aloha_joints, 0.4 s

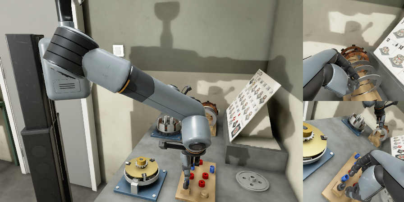R joints 33 99 -62 99 141 -46 -85, 438 -432 93, 0 0 -100, 40 92 0, 13, tips 17 26 124, 25 67 125, 6 43 75, -13 40 67. L joints 43 17 -60 75 -10 -74 143, 702 16 127, 59 -33 -73, -51 -86 -3, 0, tips 17 -39 123, 24 -53 124, 6 -53 123, -13 -40 65. Torso joints 715. Base. Camera 194 -963 524, 22 93 -30, 97 -23 -1
[0.749, 0.297, -1.040, 1.307, -0.179, -1.297, 2.489, 0.00, 0.017, -0.039, 0.123, 0.024, -0.053, 0.124, 0.006, -0.053, 0.123, -0.013, -0.040, 0.065, 0.584, 1.724, -1.090, 1.732, 2.456, -0.804, -1.487, 0.13, 0.017, 0.026, 0.124, 0.025, 0.067, 0.125, 0.006, 0.043, 0.075, -0.013, 0.040, 0.067, 0.715, 0.000, 0.000, 0.000]

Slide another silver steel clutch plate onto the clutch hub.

[0.744, 0.325, -0.916, 1.449, -0.035, -1.394, 2.392, 0.00, 0.021, -0.068, 0.109, 0.023, -0.037, 0.117, 0.006, -0.041, 0.117, -0.013, -0.040, 0.061, 0.584, 1.725, -1.090, 1.734, 2.455, -0.803, -1.486, 0.13, 0.017, 0.026, 0.124, 0.026, 0.067, 0.125, 0.006, 0.043, 0.075, -0.013, 0.040, 0.067, 0.715, 0.000, 0.000, 0.000]
